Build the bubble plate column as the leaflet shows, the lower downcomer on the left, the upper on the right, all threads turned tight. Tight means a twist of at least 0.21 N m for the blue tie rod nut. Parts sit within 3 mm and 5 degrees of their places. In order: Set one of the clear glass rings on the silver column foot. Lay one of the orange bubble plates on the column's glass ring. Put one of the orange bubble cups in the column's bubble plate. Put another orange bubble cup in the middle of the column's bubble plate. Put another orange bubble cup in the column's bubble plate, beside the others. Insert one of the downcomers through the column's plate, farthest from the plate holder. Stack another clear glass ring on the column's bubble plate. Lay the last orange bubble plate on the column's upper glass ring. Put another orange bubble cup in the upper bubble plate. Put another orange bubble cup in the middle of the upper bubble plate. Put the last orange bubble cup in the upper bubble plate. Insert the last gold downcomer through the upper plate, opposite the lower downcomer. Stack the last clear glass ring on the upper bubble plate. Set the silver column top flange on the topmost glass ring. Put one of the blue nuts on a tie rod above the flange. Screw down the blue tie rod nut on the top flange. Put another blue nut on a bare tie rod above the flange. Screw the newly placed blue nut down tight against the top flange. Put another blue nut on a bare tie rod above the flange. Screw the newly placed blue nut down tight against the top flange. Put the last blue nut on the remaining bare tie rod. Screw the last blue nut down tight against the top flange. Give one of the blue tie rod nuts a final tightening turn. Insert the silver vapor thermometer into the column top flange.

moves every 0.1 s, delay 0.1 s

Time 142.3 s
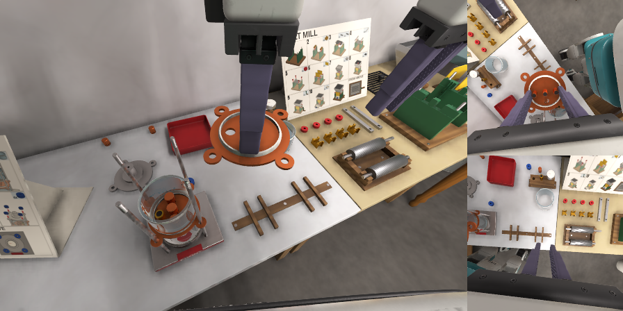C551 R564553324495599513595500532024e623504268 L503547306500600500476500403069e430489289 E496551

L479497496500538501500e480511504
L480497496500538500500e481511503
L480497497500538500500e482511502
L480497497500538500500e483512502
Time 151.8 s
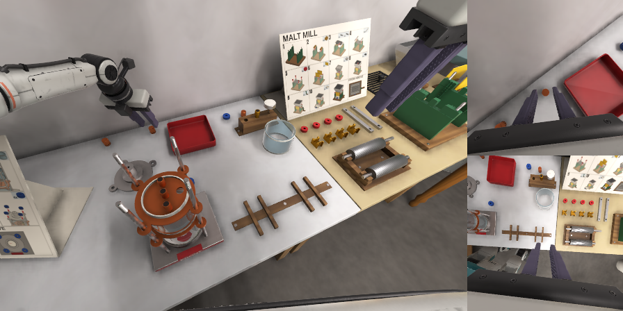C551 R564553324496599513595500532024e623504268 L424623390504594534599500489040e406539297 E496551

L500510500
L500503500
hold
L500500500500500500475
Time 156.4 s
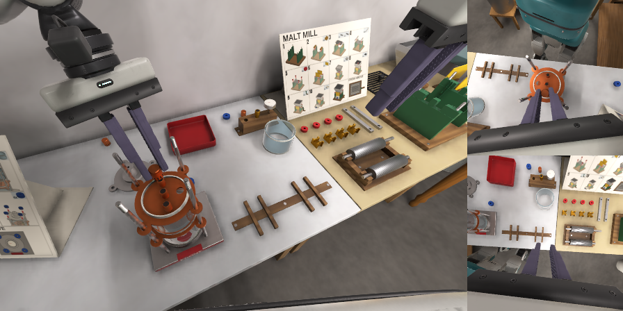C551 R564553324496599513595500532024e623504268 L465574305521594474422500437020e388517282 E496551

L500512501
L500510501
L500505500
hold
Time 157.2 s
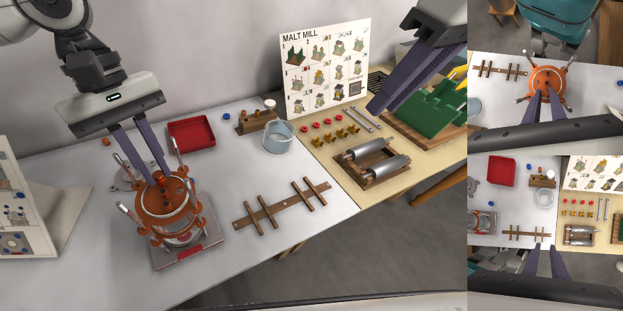C551 R564553324496599513595500532024e623504268 L465580306521594473422500437020e387520283 E496551

L500505500
L500503500
hold
hold
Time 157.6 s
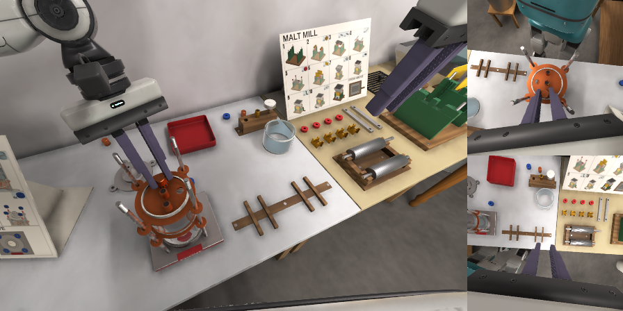C551 R564553324496599513595500532024e623504268 L465582306521594473422500437020e387520283 E496551

hold
L500500500500500500510
L500500500500500500509
hold
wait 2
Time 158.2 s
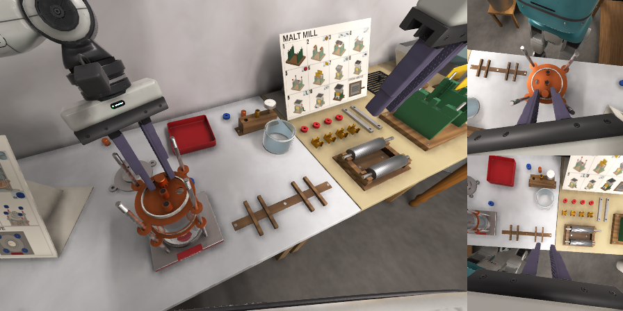C551 R564553324496599513595500532024e623504268 L465582306521594473422500437029e387520283 E496551

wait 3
L500487500
L500473500e502486498
L500459500e503480497
L500449500500500500511e505478497
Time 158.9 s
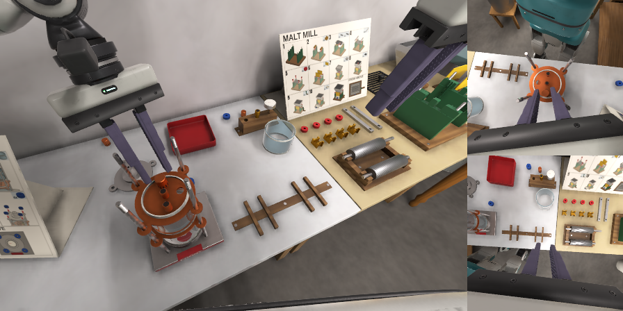C551 R564553324496599513595500532024e623504268 L465571306521594474422500437029e388515282 E496551

L499448502499497500500e505479496
L496454504499493499500e503482495
L490470510499488499500
L483488517499482499500
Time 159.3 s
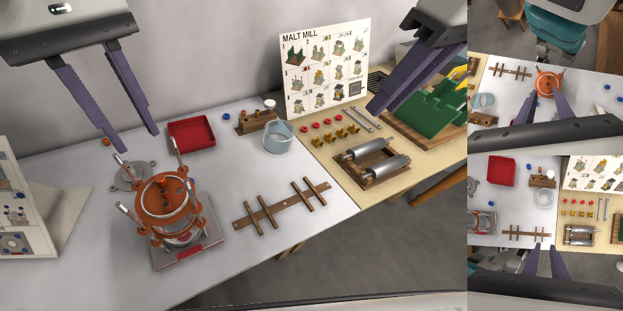C551 R564553324495599513595500532024e623504268 L462552308525594476429501429040e388508280 E496551

L476503525498474498500
L472511530498467497500
L471514531498463497500e478511478
L473514530499462497500e480508476
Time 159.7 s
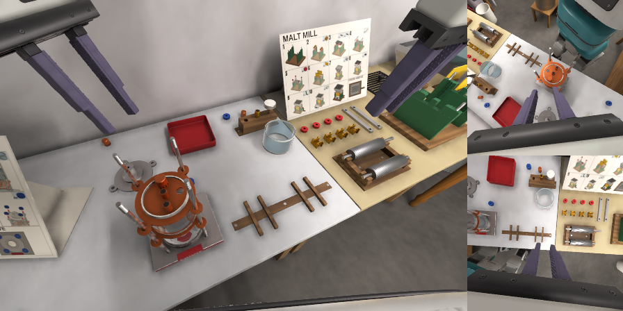C551 R564553324495599513595500532024e623504268 L451555320538592488469500405040e380512272 E496551

L475513529500461497500e481509476
L475513528500461496500e483510477
L475513528501462496500e485510478
L475512527502462497500e488508480
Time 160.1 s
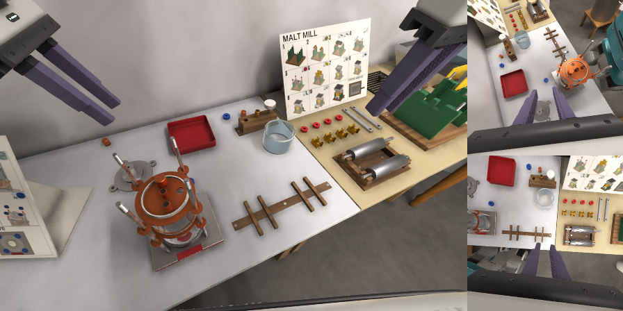C551 R564553324495599513595500532024e623504268 L440561333543589512528500404040e373516262 E496551

L475511526502462497500e490506482
L475510525502461497500e492506485
L474511525502461498500e495502489
L473511525503461498500
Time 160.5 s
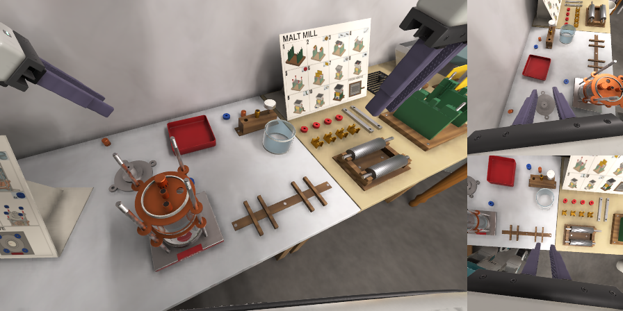C551 R564553324496599513595500532024e623504268 L429566344532587538577500436040e369519255 E496551

L472511525504461498500
L472511524504461499500
L471511523503462499500
L470511523504461499500e509493517
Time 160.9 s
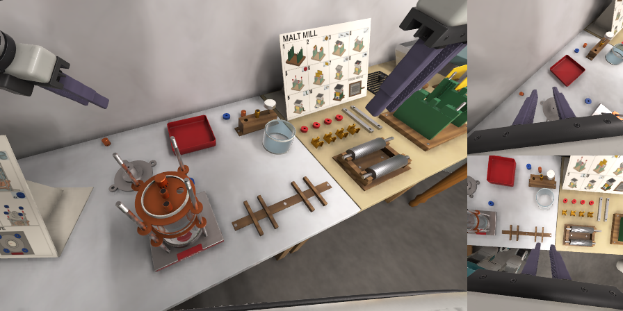C551 R564553324496599513595500532024e623504268 L416571355506584554599500489040e370518257 E496551

L469513522504461500500e513491523
L468513522504461501500e518493530
L469517521503461502500e522496535
L469520520503461502500e527499539
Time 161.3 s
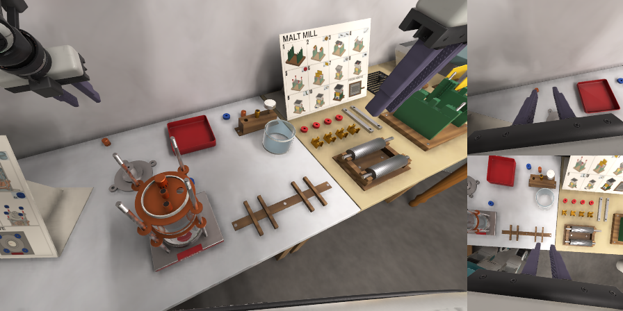C551 R564553324496599513595500532024e623504268 L402577365472581552588500547040e377516270 E496551

L469527519503461502500e531506541
L470533517503462503500e536514543
L475543513502466503500e537522540
L481551510502472502500e535530534
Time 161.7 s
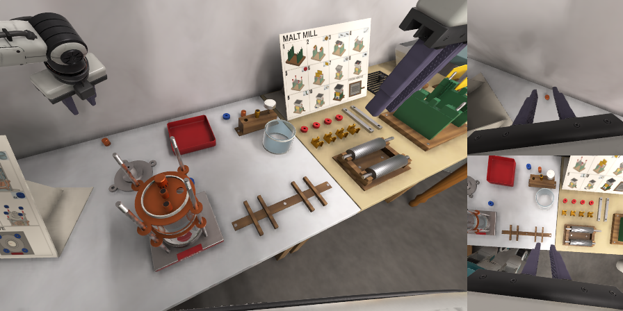C551 R564553324496599513595500532024e623504268 L390592373445578531549500587040e392521287 E496551

L488555507501484502500e526531522
L494554504
L497543502
L499529501
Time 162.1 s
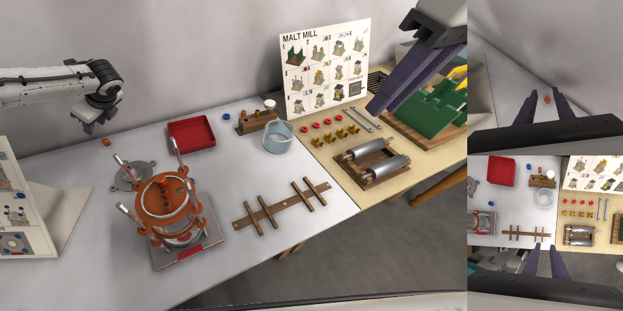C551 R564553324496599513595500532024e623504268 L386614375440576523536500593040e401534295 E496551

L500514500
L501505499
L501501499500500499500
hold
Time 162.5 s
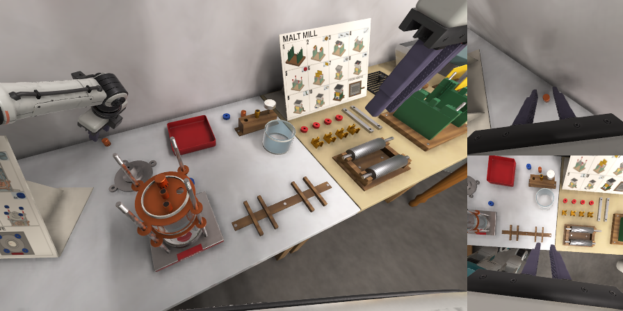C551 R564553324496599513595500532024e623504268 L386617375440577524537500593040e401536295 E496551

L500502500
L500510500
L501518500
L501520500
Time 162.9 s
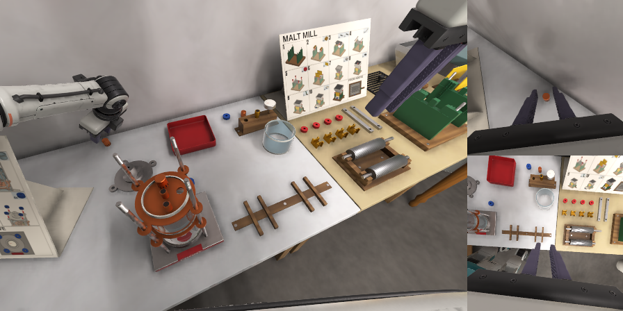C551 R564553324496599513595500532024e623504268 L386621375440577523536500593040e402539295 E496551

L501518500
L500510500
hold
hold
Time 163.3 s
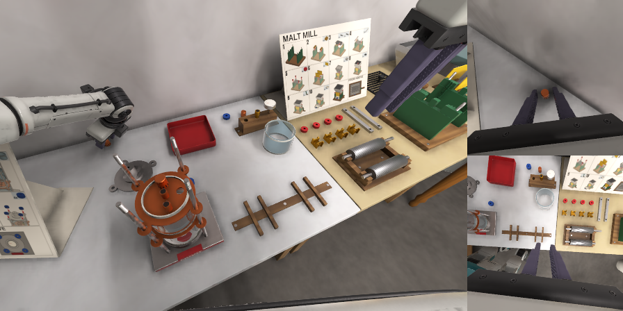C551 R564553324496599513595500532024e623504268 L386626375440577523536500593040e403542296 E496551

L500500500500500500475
hold
L500500500
hold
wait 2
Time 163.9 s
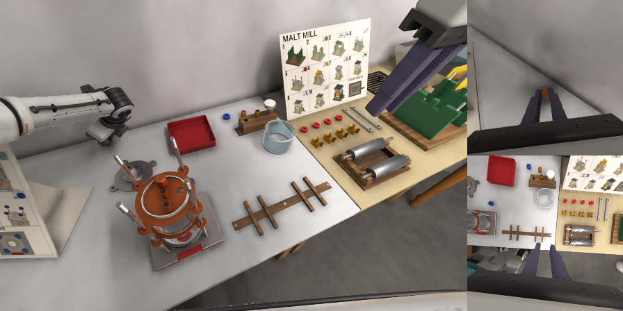C551 R564553324496599513595500532024e623504268 L386626375440577523537500593020e403542295 E496551

hold
L500500500500500500494
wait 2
L500488500e498490500
L500473500e494481498
L501458499e490475496
L502449497e489471493
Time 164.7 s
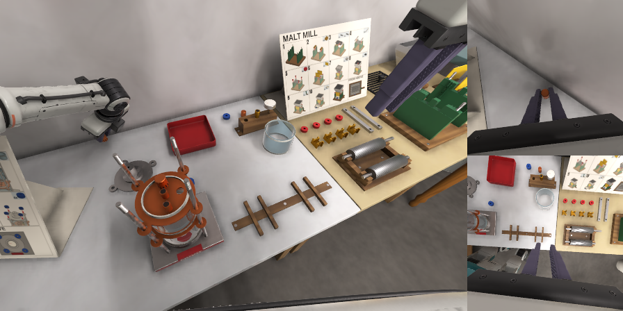C551 R564554324496599513595500532024e623504268 L386616375440577524537500593020e401535294 E496551

L503443497e491470493
L504440496e492470491
L506440496500505500500e489470488
L508444495500512500500e483472482
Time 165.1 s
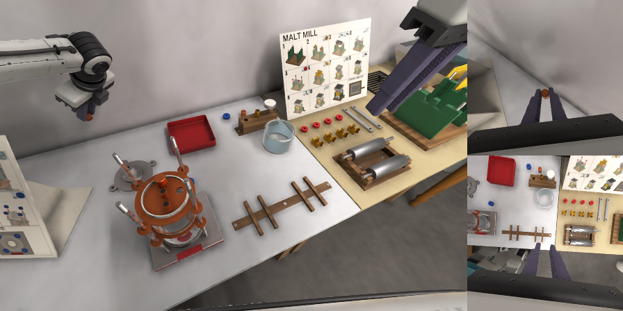C551 R564553324495599513595500532024e623504268 L388589373442577526540499592020e396521290 E496551

L514454491500522500500e473477472
L522464487500531501500e468480464
L527474484500535501500
L529480483499537500500
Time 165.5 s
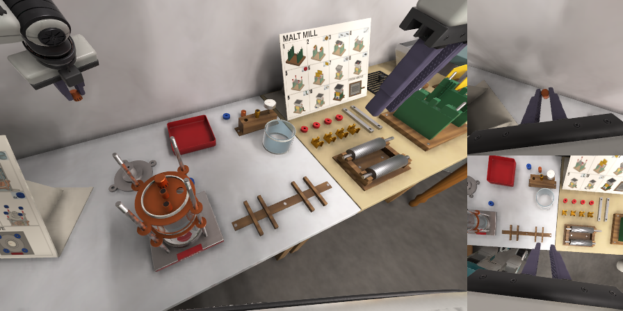C551 R564553324495599513595500532024e623504268 L397572368457576549574500567020e382513275 E496551

L529485483499537499500
L529489482499537500500
L529491482500538500500
L529490482500538499500e482511465
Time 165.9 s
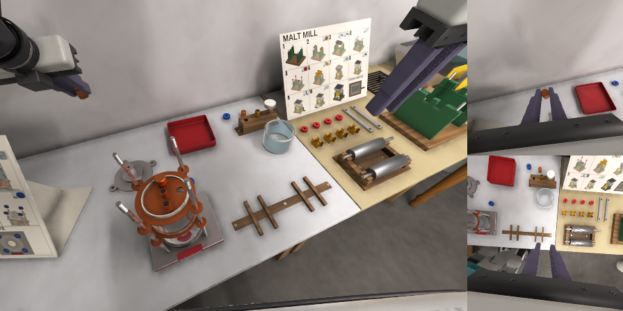C551 R564553324495599513595500532024e623504268 L410567360489576564599500516020e370517258 E496551

L528490482500537499500e487509471
L527491481500537500500
L526491480500538500500
L526491480500538500500
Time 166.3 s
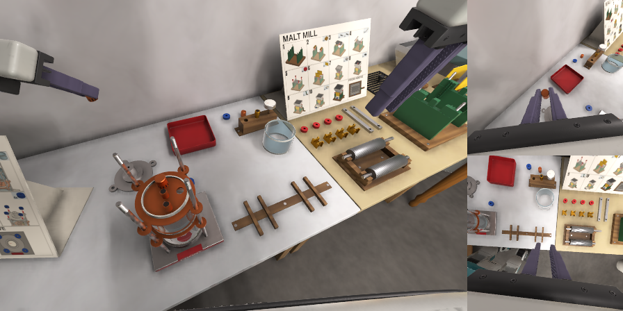C551 R564553324495599513595500532024e623504268 L422562351526576559592500460020e366521248 E496551

L526491479500537500500
L525491478499537500500
L524491477500538500500
L524491476500538500500e507495519
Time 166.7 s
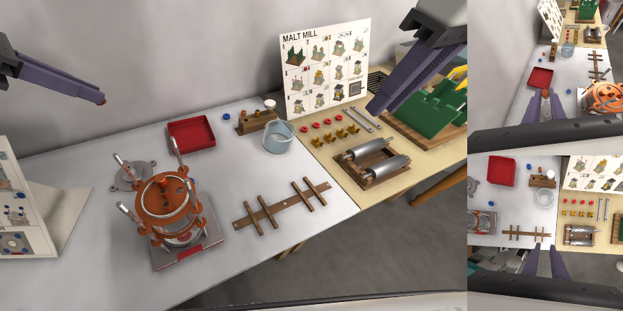C551 R564553324496599513595500532024e623504268 L433558341554577536556500417020e366522250 E496551

L523491475500537500500e510490523
L523490475500537500500
L522491474500538500500
L521491474500538500500
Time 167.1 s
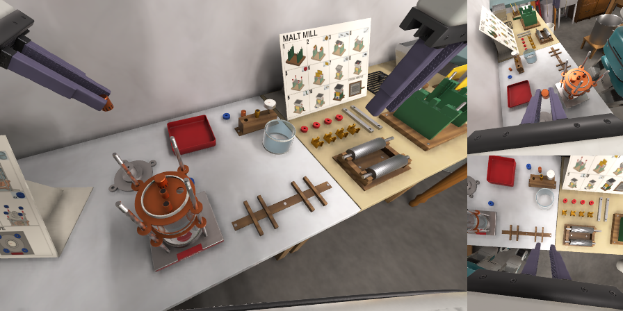C551 R564553324496599513595500532024e623504268 L443554330564576501501500400020e372519261 E496551

L520490474500537500500
L521490473500537500500e523491531
L522490471500537500500e526489530
L522492470500537500500e528490529
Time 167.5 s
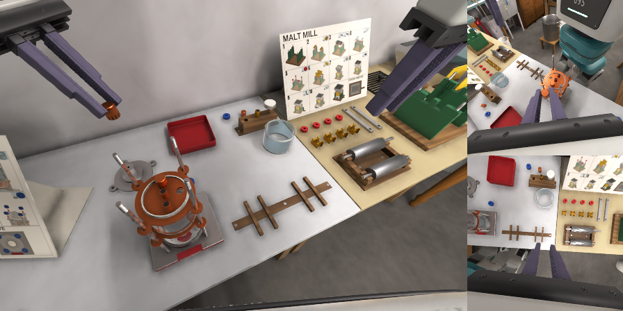C551 R564553324496599513595500532024e623504268 L452549317555576466447500415020e382515275 E496551

L523497469500536500500e528493527
L525505468500534500500
L525520470500528500500
L523533475500520500500
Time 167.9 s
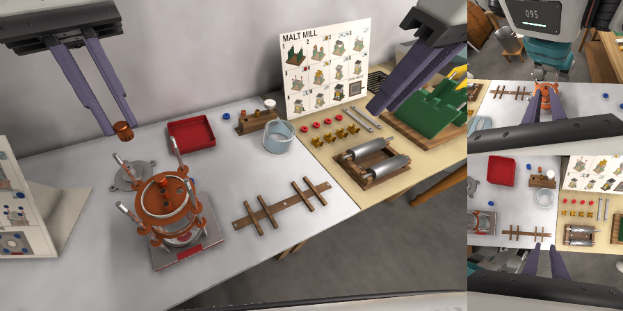C551 R564553324496599513595500532024e623503268 L463552304531577444412500452020e393514286 E496551

L516541483500510499500e504516508
L508544491e497516502
L503537497e495515500
L501525500e497510500
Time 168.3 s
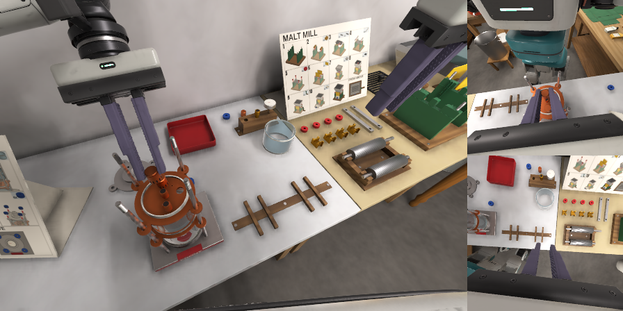C551 R564553324496599513595500532024e623504268 L467570298526576441408500461020e394521289 E496551

L500513501
hold
hold
hold
L500505501
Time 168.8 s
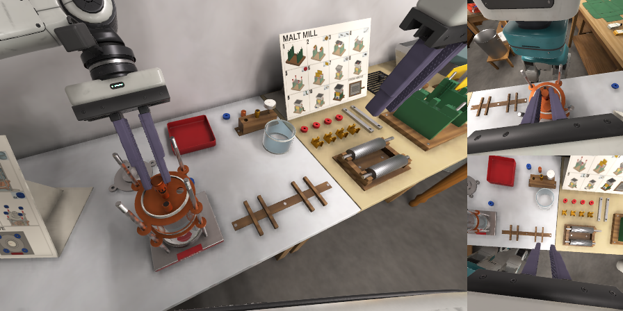C551 R564553324496599513595500532024e623504268 L467573299526576441408501460020e394523289 E496551

L500511502500500501500
L500512501
L500510500
hold
